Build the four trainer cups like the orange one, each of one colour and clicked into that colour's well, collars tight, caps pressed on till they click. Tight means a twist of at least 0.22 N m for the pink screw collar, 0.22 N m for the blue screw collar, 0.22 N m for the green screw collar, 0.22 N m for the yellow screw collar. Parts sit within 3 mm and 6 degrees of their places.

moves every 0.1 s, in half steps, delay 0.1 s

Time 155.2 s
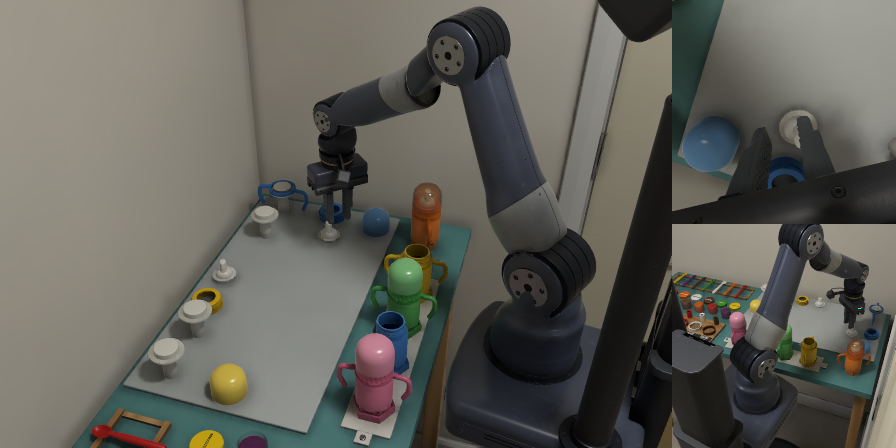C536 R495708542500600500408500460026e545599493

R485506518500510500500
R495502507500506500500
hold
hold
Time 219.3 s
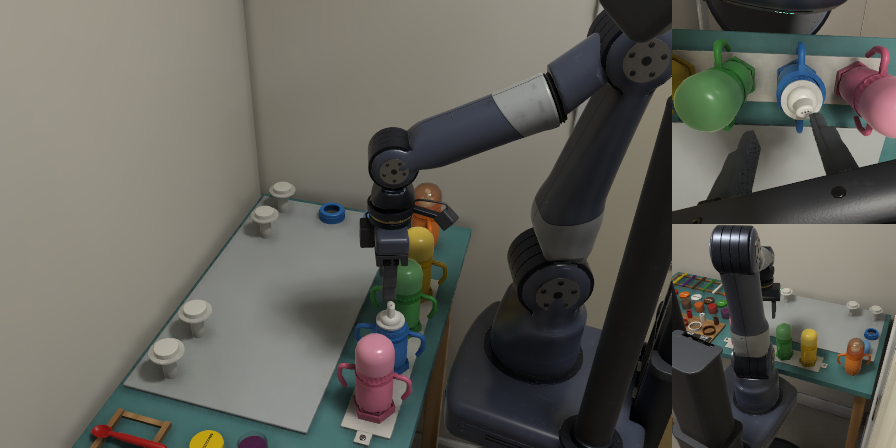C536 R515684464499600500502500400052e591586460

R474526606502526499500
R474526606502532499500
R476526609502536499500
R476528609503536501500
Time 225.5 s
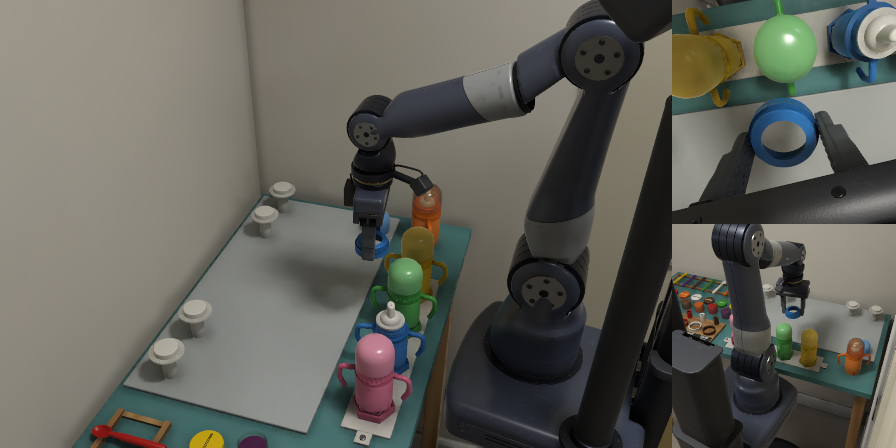C536 R511683484500600501486501401057e583585459

R523482405499472498500
R522494408499472498500
R516516425497474499500
R511534449497478499500
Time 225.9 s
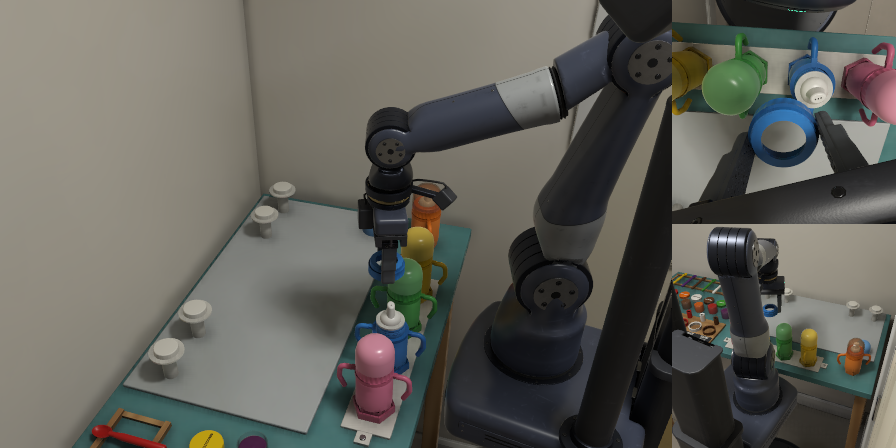C536 R516679463500600501507501400057e594587460

R503536473498486501500
R501528490498492501500
R501514497
R500504500
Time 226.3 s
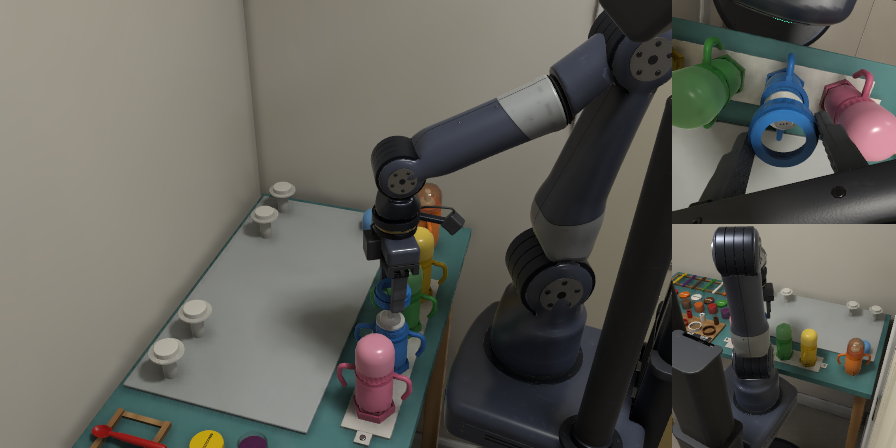C536 R517686455500600500519500402057e592586461

hold
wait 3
R499500503
hold
R499500503
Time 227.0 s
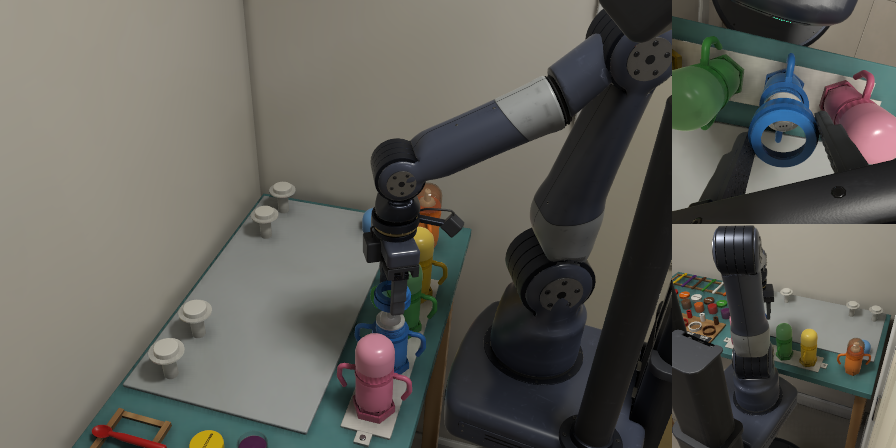C536 R517686455500600500520500402057e592586461

hold
hold
R500522500500500500508
R500544500
R500550500
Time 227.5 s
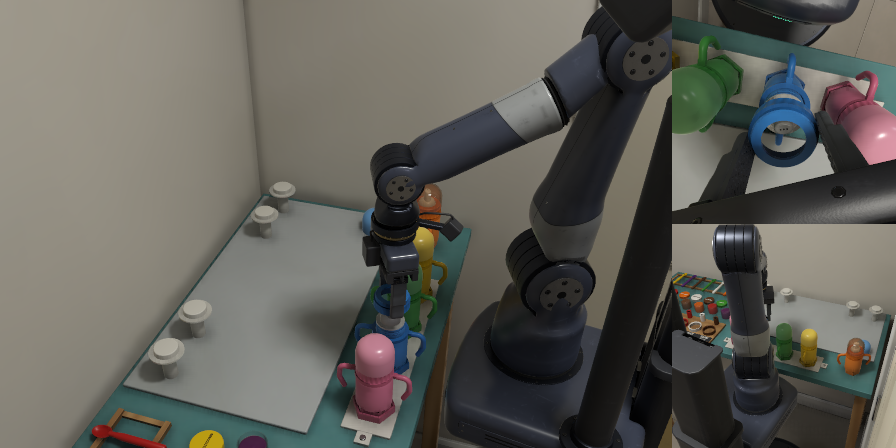C536 R517690455500600500520500402057e590586461

R501542502
R501532502
R501520502
R501510502
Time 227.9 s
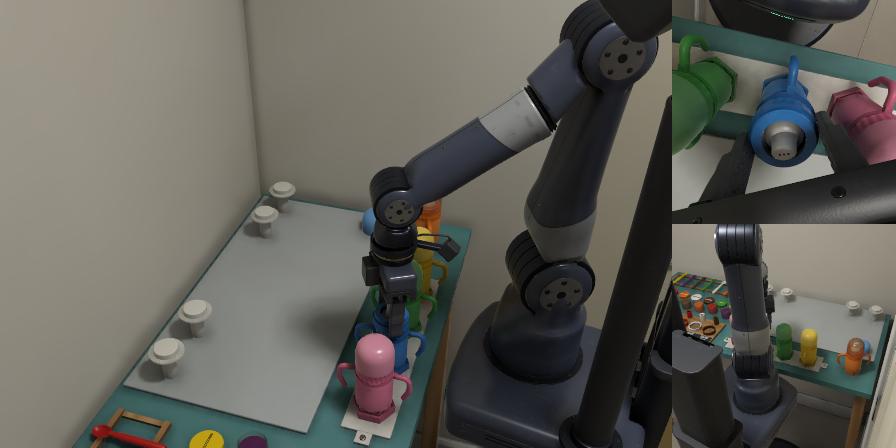C536 R517698455500600500520500402057e583585460

R500506500500506500500
R500504500500540500500
R501502502500578500500
R501502502500596500500
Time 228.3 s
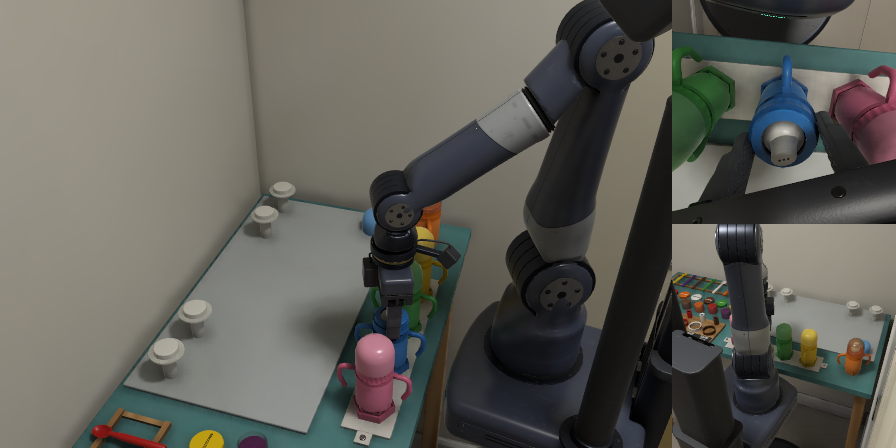C536 R517699455500600500499500400057e582585460

R501502502500598500500
R501502502500600500500
R501502502500600500500
R501502502500602500500
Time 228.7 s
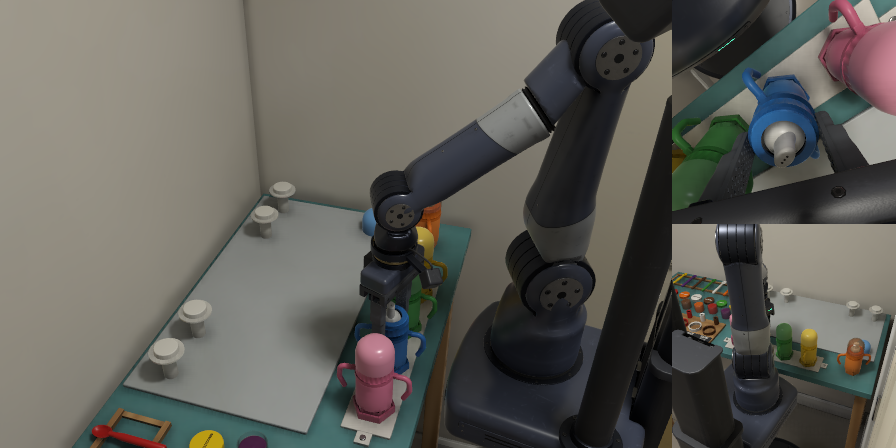C536 R517699456500600500426500432057e582585460

R501502502500602500500
R501502502498598501500
R501502502498600501500
R501502502500602500500
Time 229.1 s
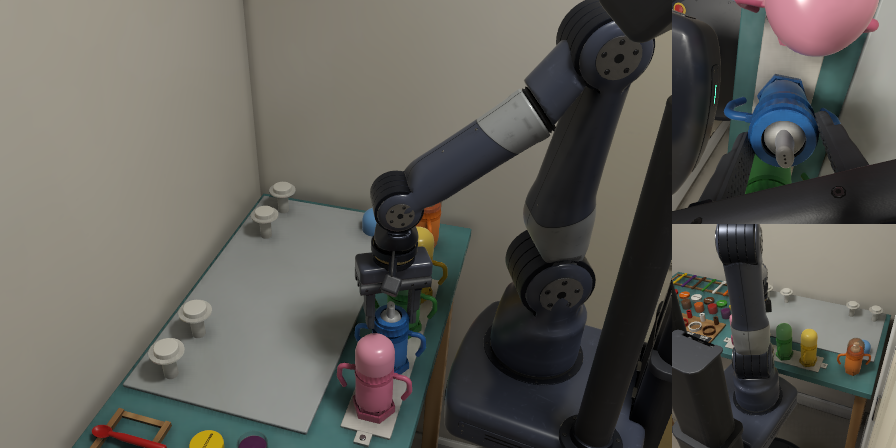C536 R517699456500600500400500491057e582585460

R501502502500600500500
R501502502498600501500
R500502500500602500500
R500502500500600500500
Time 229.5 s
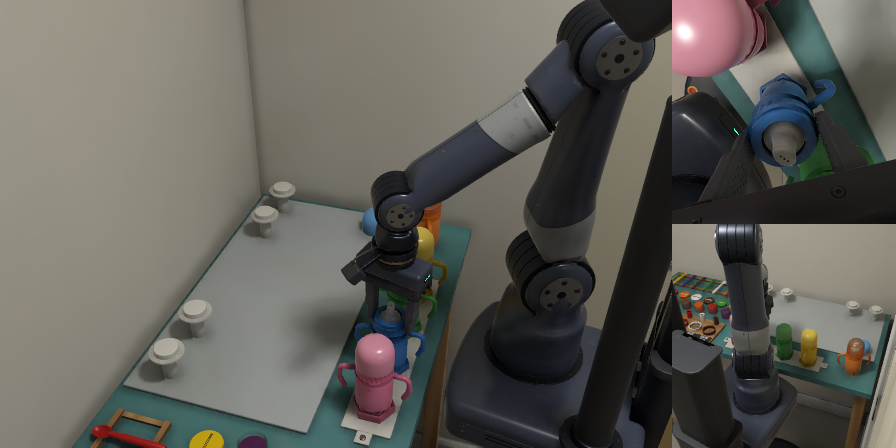C536 R517700456500600500421500561057e582585460

R500502500500592500500
R500502500498558501500
R499502503500522500500
hold
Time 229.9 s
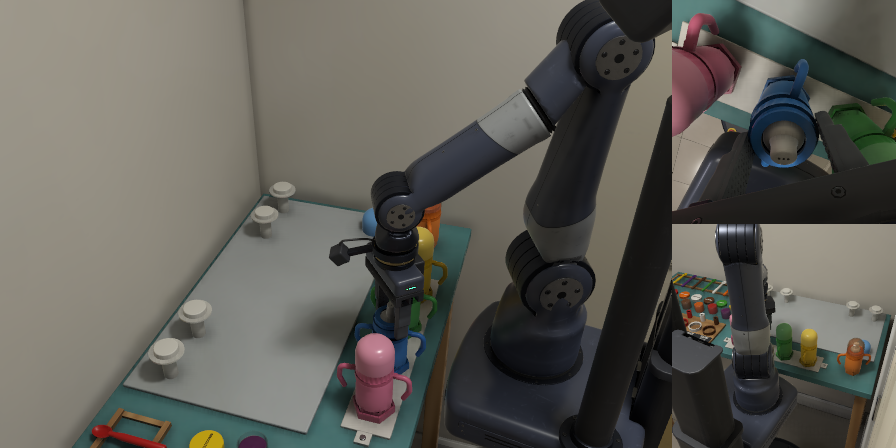C536 R517700456500600500463500593057e582585460

hold
R501500502
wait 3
R501500502500500500510
R501500502500500500508
hold
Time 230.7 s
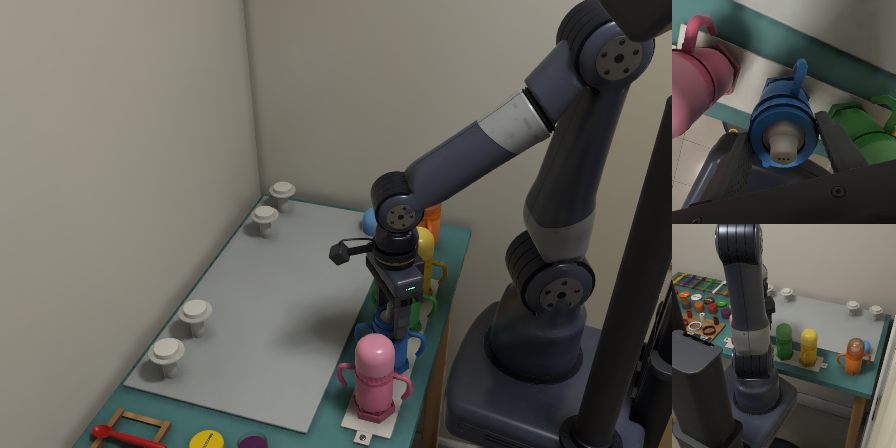C536 R517700456500600500463500593060e582585460

hold
R498500501500498500500
R498500501500464500500
R500500500500422500500
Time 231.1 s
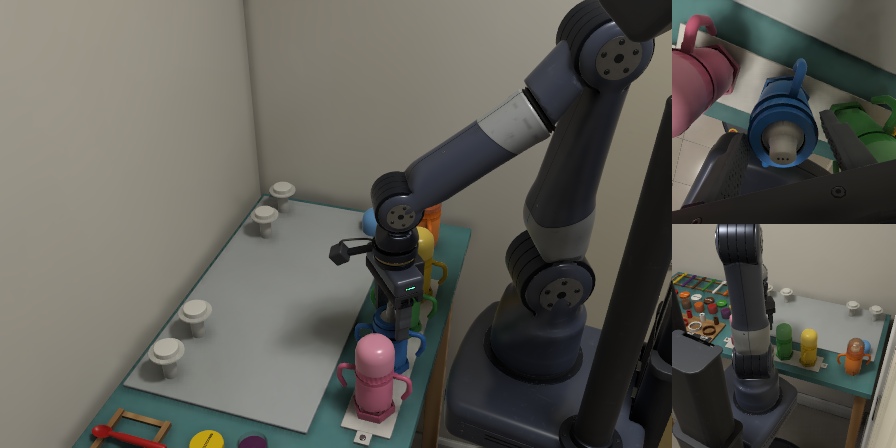C536 R517700456500600500459500591065e581585460

R500498500500398500500
R500498500500394500500
R500500500500394500500
R500500500500392500500
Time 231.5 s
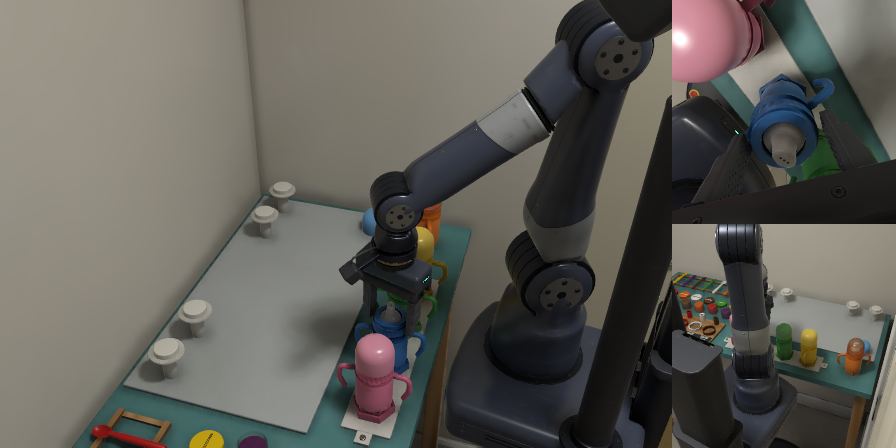C536 R517700455500600500413500549065e582585460

R500500500500392500500
R501500502500394500500
R501500502500392500500
R501498502500392500500
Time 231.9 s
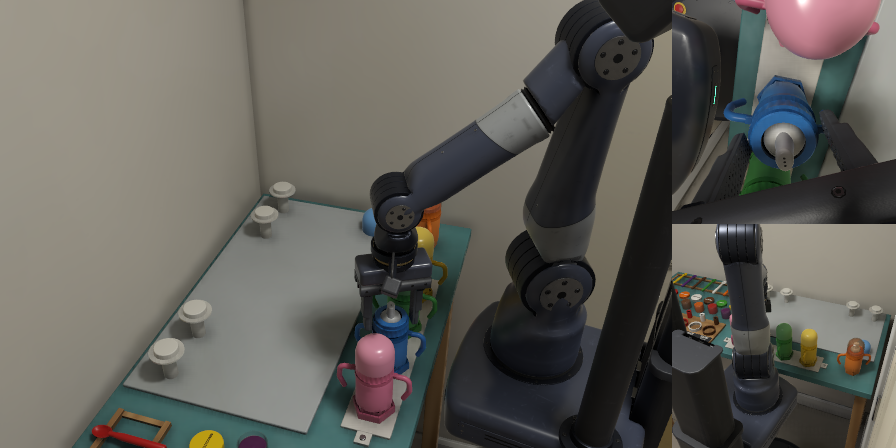C536 R517700455500600500404500471065e581585460

R500498500500392500500
R500500500500394500500
R501500502500394500500
R501500502500392500500
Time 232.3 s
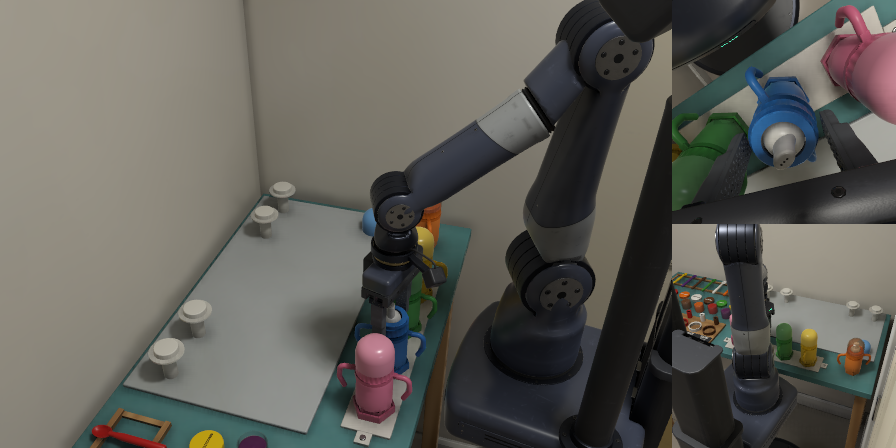C536 R517700455500600500455500411065e582585460

R501500502500392500500
R500500500500392500500
R500500500501392502500
R501500502501394502500
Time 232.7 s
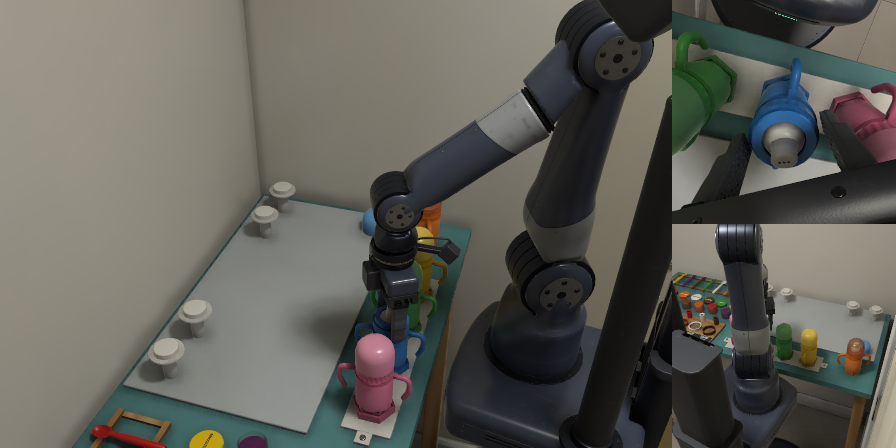C536 R517700455500600500533500406065e581585460

R501500502500394500500
R501498502500392500500
R500498500500392500500
R501500502503392501500
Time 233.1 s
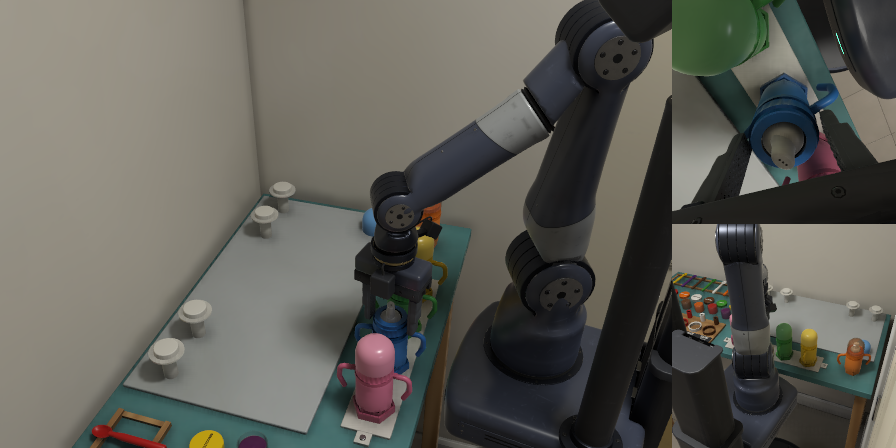C536 R517700455500600499591500459065e582585460

R501500502501394502500
R501500502500392500500
R500500500500394500500
R500500500500396500500
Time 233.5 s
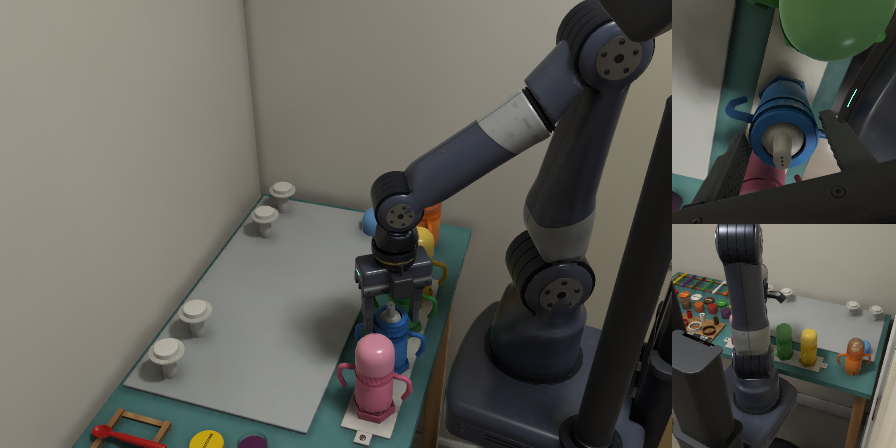C536 R517700455500600500593500537065e582585460

R501500502500430500500
R501500502500472500500
hold
hold
